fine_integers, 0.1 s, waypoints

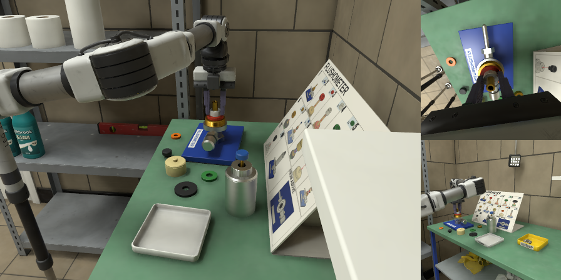R 704 297 115, 1 1 -100, 100 -1 1, 31. Base. Camera 786 -557 477, -10 88 -47, 99 11 -1
70439,29652,11516,22272,22154,188,3071,0,0,0

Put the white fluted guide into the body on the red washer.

70410,29637,11408,22239,22102,176,4771,0,-2,-1
